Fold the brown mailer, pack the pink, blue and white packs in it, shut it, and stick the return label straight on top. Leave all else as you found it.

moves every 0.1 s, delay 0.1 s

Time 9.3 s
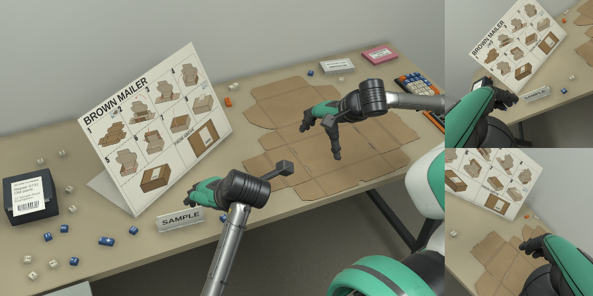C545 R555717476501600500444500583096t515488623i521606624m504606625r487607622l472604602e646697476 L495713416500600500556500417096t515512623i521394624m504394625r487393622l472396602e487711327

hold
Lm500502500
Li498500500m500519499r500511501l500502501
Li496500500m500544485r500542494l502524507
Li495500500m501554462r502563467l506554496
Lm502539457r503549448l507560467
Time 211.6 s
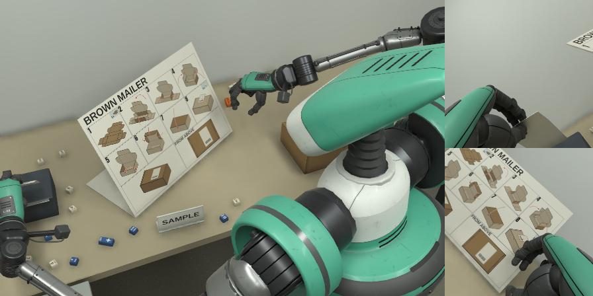C545 R511737530474596510410472535030t515524624i524569625m506570625r490540566l478539560e624666513 L378728450473558577519582446000t515456623i524446625m506446624r490458556l478458551e465734359

L499499500
hold
hold
hold
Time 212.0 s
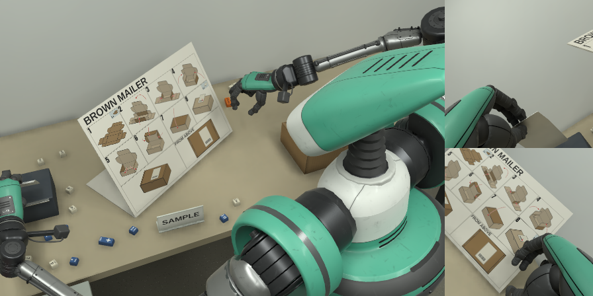C545 R511737530474596510410472535030t515524624i524569625m506570625r490540566l478539560e624666513 L378728450473557577519582446000t515456623i524446625m506446624r490458556l478458551e464734360

hold
R506499501500498499500t500506500i500495500m500496500 L515478494e502495478
R511499503500497498500e509500496 L530456490t502486495i497510496r500499500e503489459
R514497504500496498500t500505500i500495500m500496500e514505496 L541445490500500501500e503483453
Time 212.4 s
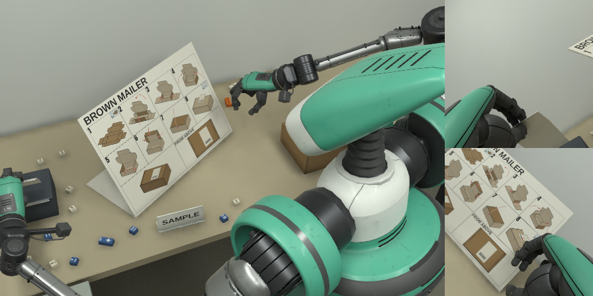C545 R513737531475596510410473533025t515527625i524566625m506567625r490540566l478539560e625666513 L381722449473557577519582446000t515456623i524446625m506446624r490458556l478458551e465733357

R515499503500496498500t500505500i500495500m500496500e515509496 L544449494e502478457
R515498504500495498500t500504500i500495500m500496500e515509495 L547452500
R515499505499495498500t500505500i500495500m500495500e515511495 L549458506
R514499505499496498500t500505500i500495500m500495500e515512495 L550467511
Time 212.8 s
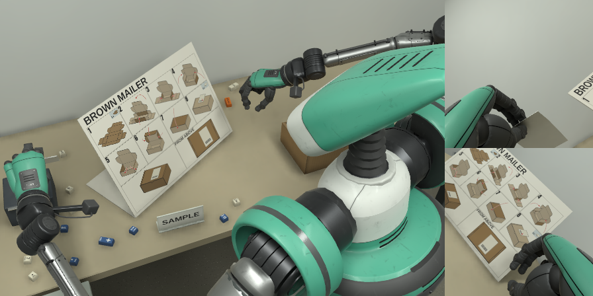C545 R519737532477597508407476528013t515533625i524560625m506562625r490540566l478539560e631669511 L400702447472557577519582446000t515456623i523446625m506446624r490457556l478458551e466724337

R514498504500496498500t500505500i500495500m500495500e513513495 L549474515e496461477
R514499504500495497500t500505500i500494500m500495500e513514495 L551482520e498490495
R514498504500495497500t500505500i499494500m500495500e512515495 L552487524e501524515
R514499504499495498500t500505500m500495500e512515495 L552492527e502542530
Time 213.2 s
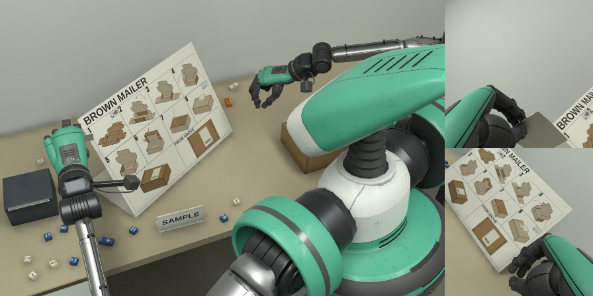C545 R525736534480598506405479522001t515539625i524554626m506556625r490540566l478539560e637674509 L421692454473557577518582446000t515456623i523446625m506446624r490457556l478458551e465711328

R515499504499495498500t500502500i500498500m500498500e512514495 L554497530
R516499505500495497500t501510496i499494498m500496498r500500499l501500499e510512495 L556501532500499500500
R516498505500495497500t503525488i497487494m499489494r500500497l501500498e509509494 L556504534
R516499504500495498500t505534481i495483491m499485491l501500497e508508495 L556509535499499500500
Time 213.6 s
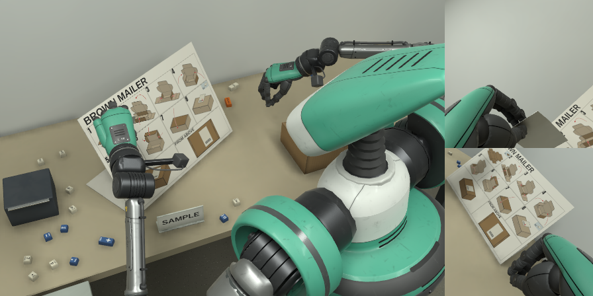C545 R532736536483599504402483514000t515545623i524549625m506551624r490540565l479539559e643681506 L446691469472557577519582446000t515456623i523446625m506446624r490457556l478458551e467732349

R516499504499495498500t503524488i496488494m499489494r500500497e508508495 L555512536499499500500
R516498504499495497500t502514494i497493497m500494497r500500497l501500497e506507495 L555514536500499500500
R516498504500495497500t501503499i499498500m501499500r500500497 L555517535500499500500
R516498505500495497500t499494502i499502501m502503501r500500497l500500498 L556519533
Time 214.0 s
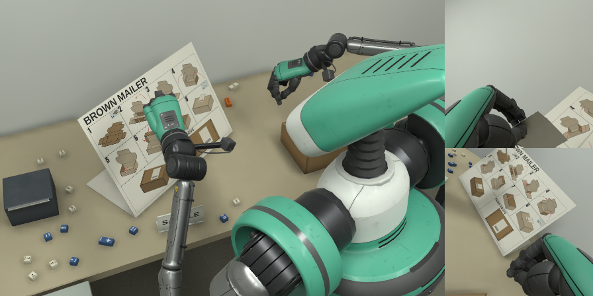C545 R539735538487599502401486507000t515551621i525549625m504550624r490540561l479539555e646684504 L469697484471557577520582446000t515456623i523446625m506446624r490457556l478458551e475745371

R516499505500495497500t499495501m501502501r500500497l500500498 L556522531500499500500
R517499505499494497500t499495501i500501500r500501499l500501499 L556524528500499500500t502487495i498511495
R519498504499494497500i500501501r500502500l500501500 L557525525500498501500e537512520
R521498505499494497500t498497501i501501501m500502501 L558525519500498501500e517502516
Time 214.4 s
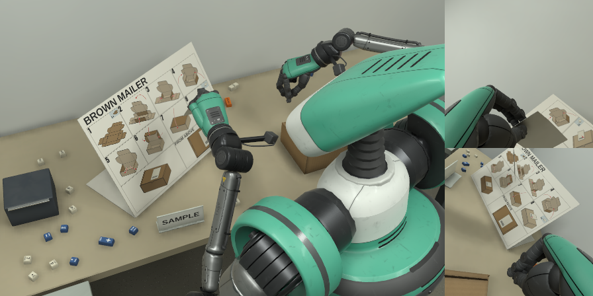C545 R546735540490600501400490499000t515549621i525549625m505551624r490541559l479540554e648686502 L492706496469557576521582447000t515456623i523446625m506446624r490457556l478458551e491753384

R523498506500493496500t498496500l500500501 L559525510500498500500e511500512
R521499505500493496500i501501500m499503501r499500501 L551522502500498500500e516504508
R512498503 L529511500e514504503
L509503500
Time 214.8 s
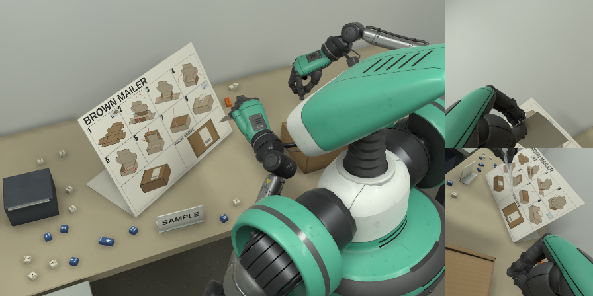C545 R554734542494600500401494491000t514548620i525548625m504551624r490541560l478540554e650687500 L512714498467557575523582448000t515456623i523446625m506446624r490457556l478458551e497754387

hold
Rt498496501i502504501m500503502
hold
hold
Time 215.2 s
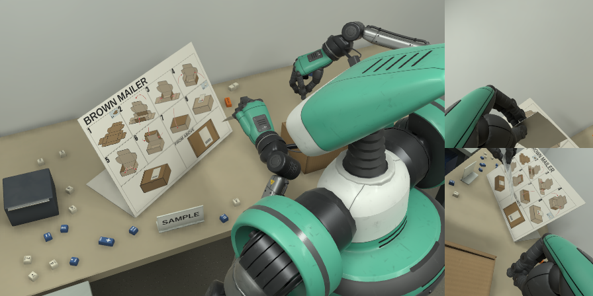C545 R554734542495600500401495491000t514547621i525547625m504552625r490541560l478540555e650687501 L512714498467557575523582448000t515456623i523446625m506446624r490457556l478458551e497754387

R500500501
R500500501t499498500
hold
hold
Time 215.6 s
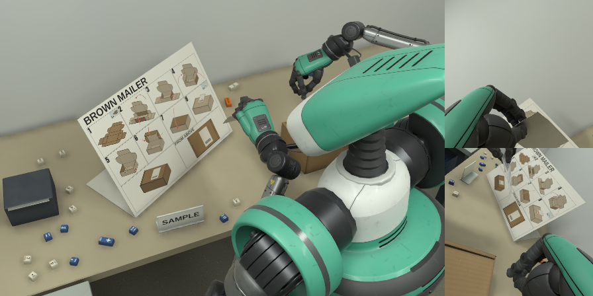C545 R554734542495600500401495491000t512546620i525547625m504554626r490541560l478540555e649687501 L512714498467557575522582448000t515456623i523446625m506446624r490457556l478458551e497754387

hold
Rt500499501 B500499500
R500500500 B498495500
Ri501504501m500499499 B496489500
L502500500 B493482499
Ri501503501 B491476499
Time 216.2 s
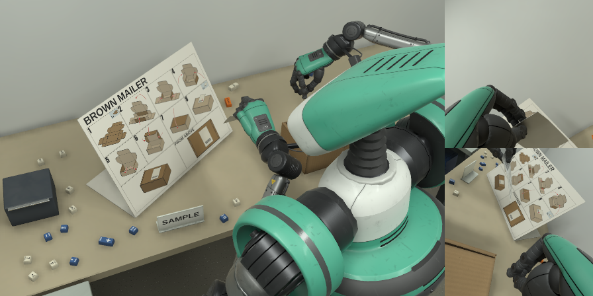C545 R556734543495600500401495491000t512545621i525547625m504554626r490541560l478540555e652687502 L513714499467557575523582448000t515456623i523446625m506446624r490457556l478458551e499754388

Rt500500501 B489470499
B488465499
B486460499
B485457499
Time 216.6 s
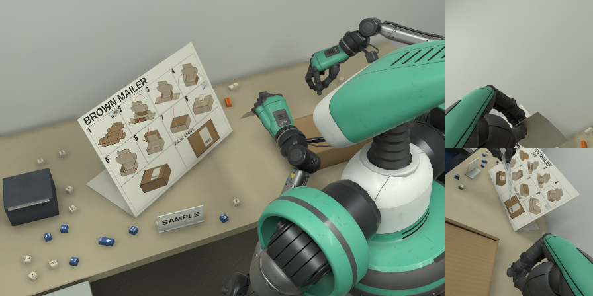C545 R570734549495600500401495491000t512546622i525548625m504554626r490541560l478540555e668687508 L528714505468557575522582448000t515456623i523446625m506446624r490457556l478458551e515754395

B484454499
Ri500501500 B483453499
Rm501498499 B483453499
B483454499
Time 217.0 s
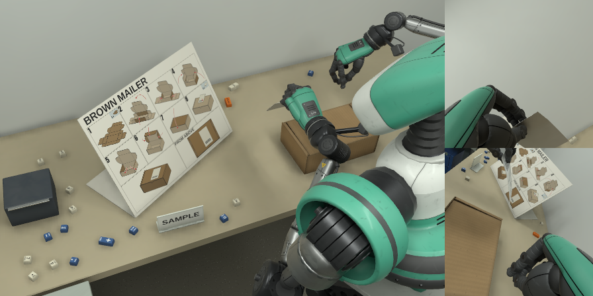C545 R589735557495600500400495492000t512546622i525548625m504554626r490541560l478540555e687687516 L547714513468557575522582447000t515456623i523446625m506446624r490457556l478458551e534754403

B484456499
Rm500498499 B485458499
B487462499
Rt500501500 B488467500
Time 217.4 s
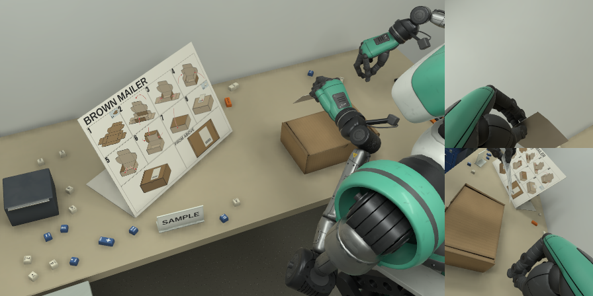C545 R608734564495600500400495492000t512545622i524547625m505554626r490541560l478540555e704687522 L565714521468557576522582447000t515456623i523446625m506446624r490457556l478458551e551754410

B490473500
B492479499
B495485499
B497492500
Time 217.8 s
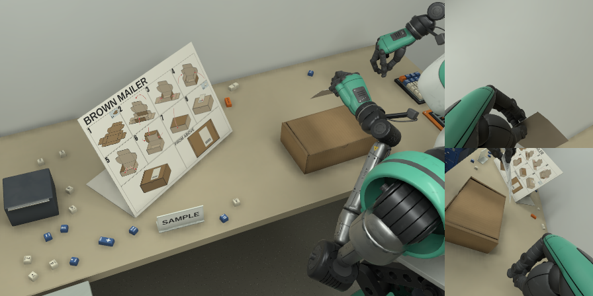C545 R618735568494600500400494492000t512546622i524547625m505554626r490541560l478540555e713687526 L576714525468557576522582447000t515456623i523446625m506446624r490457556l478458551e560754414

hold
hold
hold
Ri500502501
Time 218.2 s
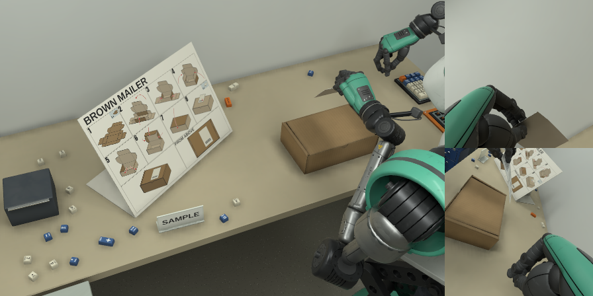C545 R619734569495600500400495492000t512546622i524547625m505554626r490541560l478540555e714687526 L577714525468557576522582447000t515456623i523446625m506446624r490457556l478458551e561754414

hold
hold
hold
R497499498 L500501500
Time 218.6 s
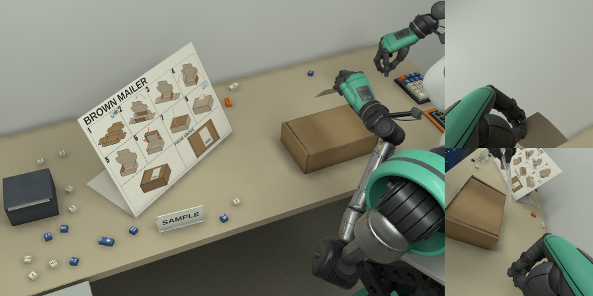C545 R619734569495600500400495492000t512546622i524549625m505554626r490541560l478540555e714687526 L577714525468557576522582447000t515456623i523446625m506446624r490457556l478458551e561754414

R487500488 L502509501
R476500477t500499500 L503518502t502488495m499509495
R470500470 L504524502
R468499469 L504524502
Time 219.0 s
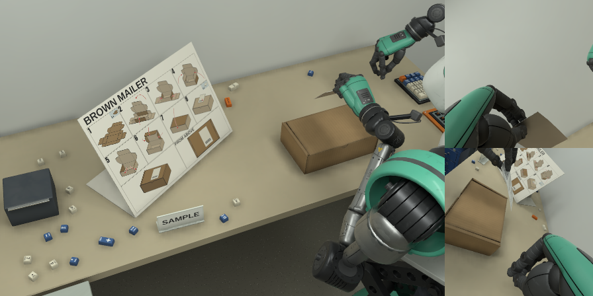C545 R613734563495600500400495492000t512546622i524549625m505554626r490541560l478540555e712685528 L578719526468557576522582447000t515457623i523447625m506446624r490457556l478458551e562755411

R468499470 L504524502
R470499472 L503522502500501500500
R481500482499500500500i499499500 L502514501
hold
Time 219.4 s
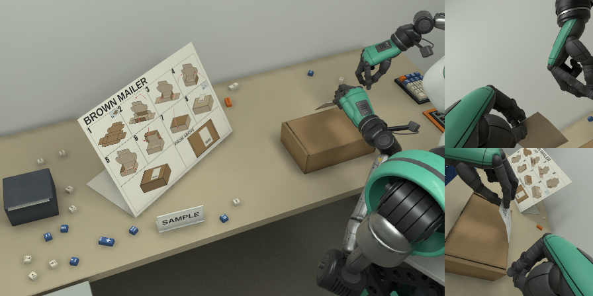C545 R600734550495600500400495492000t512546622i524549625m505554626r490541560l478540555e706680532 L579729527469557576522582447000t515457623i523447625m506446624r490457556l478458551e563756407

L501500500
hold
hold
hold
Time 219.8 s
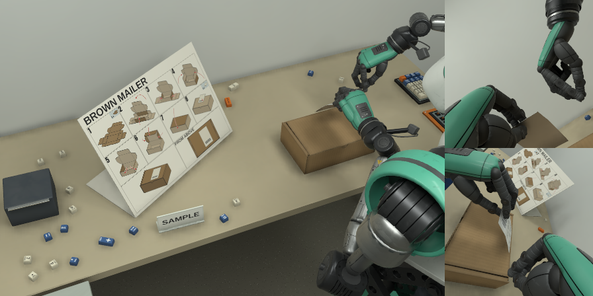C545 R600734550495600499400495492000t512545622i523549625m505554626r490541560l478540555e706680532 L579729527469557576522582447000t515457623i523447625m506446624r490457556l478458551e563756407

R490503496e493500505 L500516497e498500492
R481507492e485496510 L502530493e498501483
R476511490e480494512 L503532490e500502480
R476510491e480495512 L503523489e501501484
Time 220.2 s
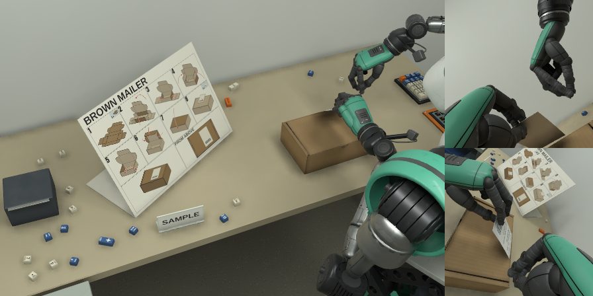C545 R595736548495600499400495492000t512545622i523549625m505554626r490541560l478540555e701678536 L580737525469557576522582447000t515457623i523447625m506446624r490457556l478458551e563756402

R475511490t500501500 L504518491
R475512489 L504514492
R476514490 L502512494
R477515491 L501510496
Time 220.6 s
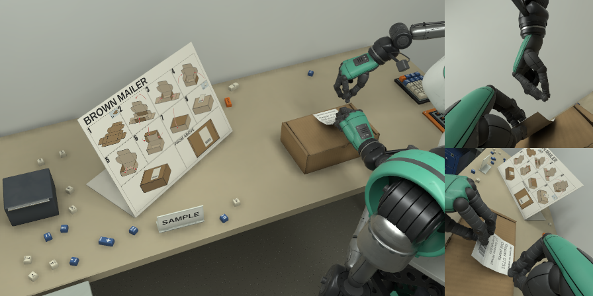C545 R584741544495600499400495492000t512546622i524549625m505554626r490541560l478540555e691676540 L582744522469557576522582447000t515457623i523447625m506446624r490457556l478458551e563757397

R477516491 L501510497
R478516491 L501509497
R485515492 L501506498
R493512494 L501503499
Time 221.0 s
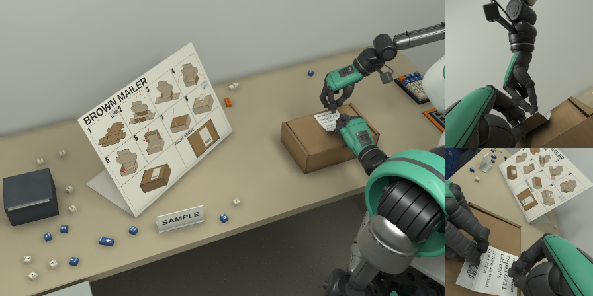C545 R576747541495600499400495492000t512546622i524549625m505554626r490541560l478540555e683676543 L582747521469557576522582447000t515457623i523447625m506446624r490457556l478458551e563757396

R498507498
Rt500499500
L500499499
hold
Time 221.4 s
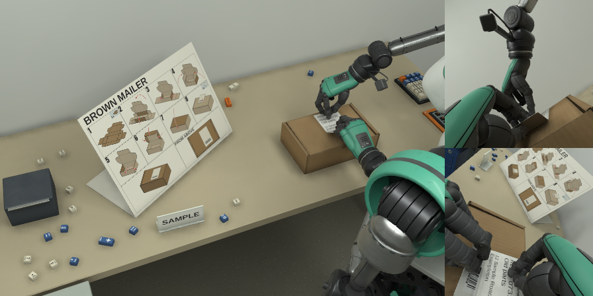C545 R574751539495600499400495492000t512546622i524549625m505554626r490541560l478540555e680677544 L582748520469557576522582447000t515457623i523447625m506446624r490457556l478458551e564757395

hold
R500503499
R500505499
R501508499m500499500
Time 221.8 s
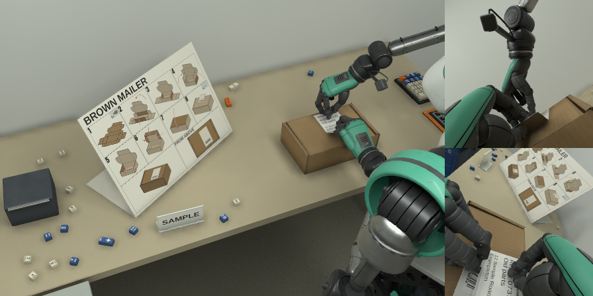C545 R574751539494600500400494492000t512545622i523549625m505553625r490541560l478540555e680677544 L582748520469557576522582447000t515457623i523447625m506446624r490457556l478458551e563757395

R501510500
R502512500
R502513500
Rt502508497i499497499m500497499l501500501
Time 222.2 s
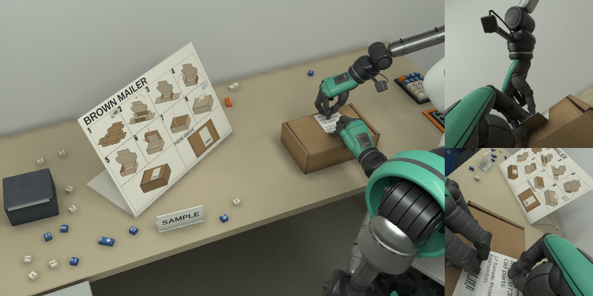C545 R574751539493600500401493492000t512544622i523547625m505552624r490541560l478540555e680677544 L582748520469557576522582447000t515457623i523447625m506446624r490457556l478458551e563757395

R502514500t504525488i497489495m499489494l501500500
Rt507538477i494482490m499482489r500501499l500500499
Rt508537476r500501497l500500498
Rt506528481i494488492l500501498
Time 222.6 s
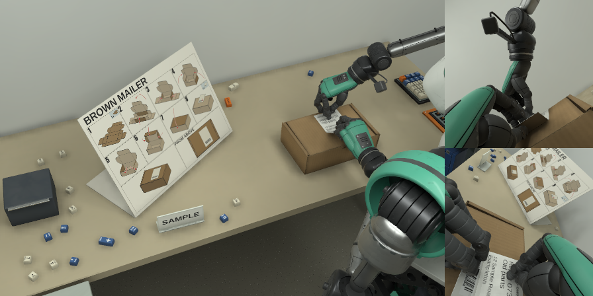C545 R573751539493600500401493492000t515557617i523543623m504547622r490542560l478540554e679677544 L582748520469557576522582447000t515457623i523447625m506446624r490457556l478458551e563757395

Ri495486492r500501497l500501498 Lt500487495m499508496
R505513501l500501498 L500500501
Rt505526481i495485491m499491495
Rt506527481
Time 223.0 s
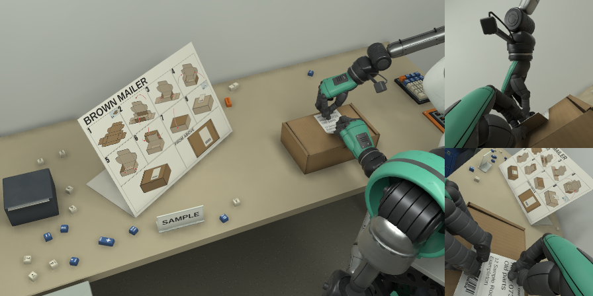C545 R573751538493600500401493492000t515557618i522544623m505542618r490543557l478541552e679677544 L582748520469557576522582447000t515457623i523447625m505446624r490457556l478458551e564757395

Rt505526481m499493496 Lt501486495m500507497
Ri496486490r500501499 L500500501
Rt505525482m498494496
Rt504525483i497487490
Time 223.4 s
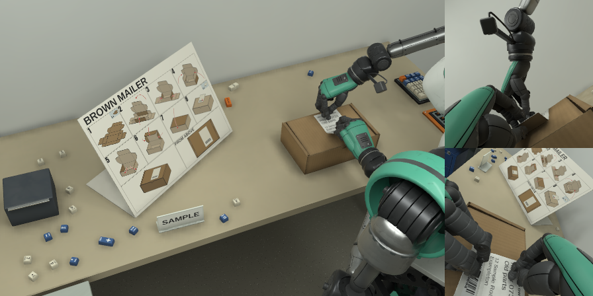C545 R573752538493600500401493492000t515557618i522544622m505542617r490543556l478542551e679677544 L582748520469557576522582447000t514457624i523447625m505446625r490457556l478458551e564757395

Ri498489492m498495496
Rt503525483m497496496 Lt501487495
R504510502t501519488i501491496m498500499r500501498l500501498 Lt500494498i499505498m500503498
R504512502t503525482i499488494m497495497r500500499l500501499 L500500500t500501500i500499500m500499500
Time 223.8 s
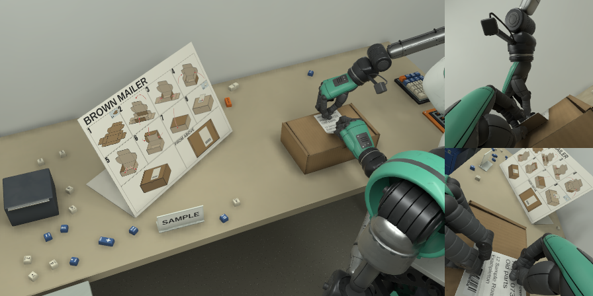C545 R573752538494600500401494492000t515558618i521543619m506543616r490543556l478542551e679677544 L582748520469557576522582447000t514457624i523447625m505446625r490457556l478458551e564757396

R504513503i499487494m498494498 L500499500
R503514504 Lt500501500i500498500m500498500
Rt506525482m498494498r500500501 Lt500501500i500497500m500497500
Rt505526481i498488495m498494498l501499501 Lt500503499i500496500m500496500
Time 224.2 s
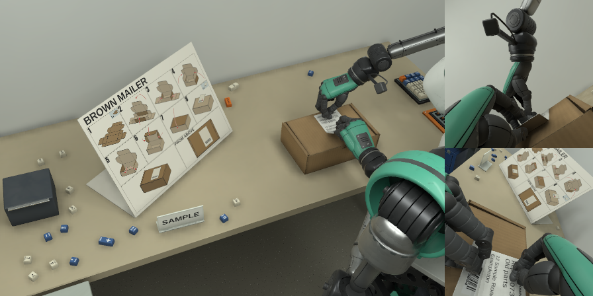C545 R573752539493600500401493492000t515558618i521542619m506542616r490543555l477543550e679678544 L582748520469557576522582447000t514460624i523445625m505445624r490457556l478458551e564757395

Lt500508500i500494501m500494501r500500503l500501501
Rm499493498 Lt500509500i501495501r500502506l500502505
Lt501508500m501497501r500501504l500501504
Rt506527480i497489494m499493497 Lt501506500m501499500r500503504l500500504
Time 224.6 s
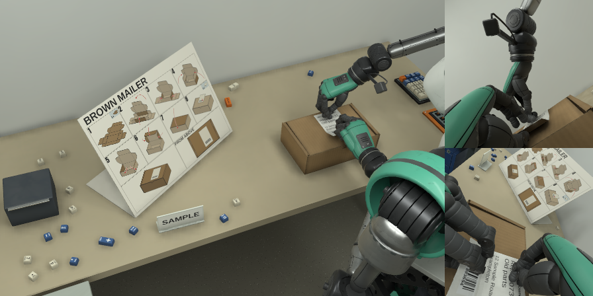C545 R573752539493600500401493492000t515557619i521541620m505542617r490543556l478542551e679677544 L582748520469557576522582447012t515466624i523440625m505439625r490458559l478460553e564757395

Rm499493497 Lt501506500i500499500r500502504l501501504
Ri497489495 L501501500l501501504
Ri497490495 Lt500506501r500500502
L502501499r500499501
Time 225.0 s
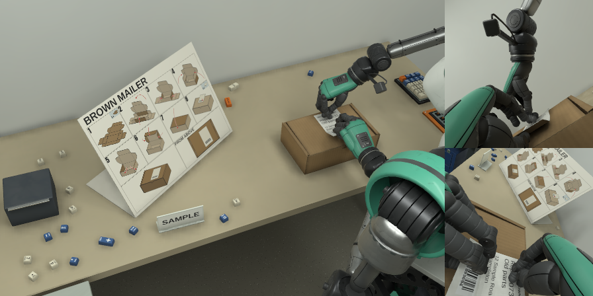C545 R573752539493600500401493492000t514557619i521540620m505541618r490543556l478542551e679677544 L582748520469557576522582448015t515468623i524438625m506438625r490460565l479461558e563757395

Rm499493496 L502502498t500505502
L503502495t500505502r500500501
L504502493
L505502492
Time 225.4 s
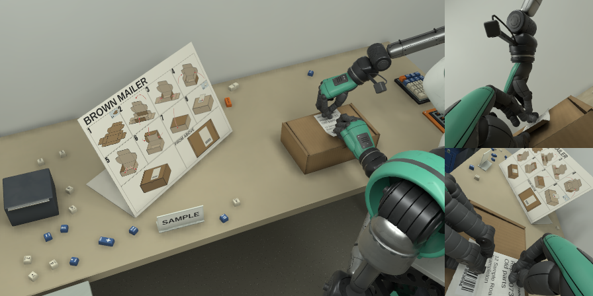C545 R573752539494600500401494492000t514557619i521540620m505541618r490543556l478542551e679677544 L582748519468557576522582448015t516468624i524438625m506438625r490460566l479461559e564757394

L508500484
L510498476t499507501m500499500
R504515500 L498492478499497500500t500512500i500494500m500494500
Ri497490495 L478484488499492500500t500519500i500488500m500488500
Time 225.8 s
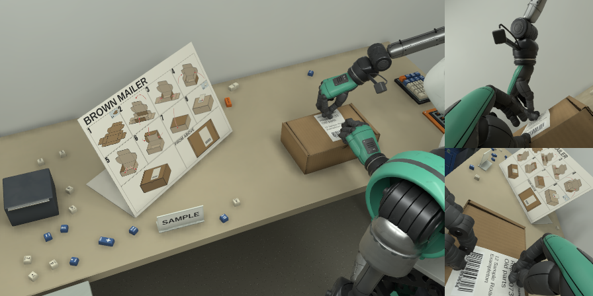C545 R573752539494600500401494492000t514557619i521540620m505541618r490543556l478542551e679677544 L585747512469557576522582448017t516469624i524438625m506437625r490460566l479461559e564756388

L459481496500489500500t500520499i500484500m500484500e492498499
L449485503500489500500i500484500m500484500e487497503
L443489506500490500500t500505500e484496504
L442491506499490500500e483495503
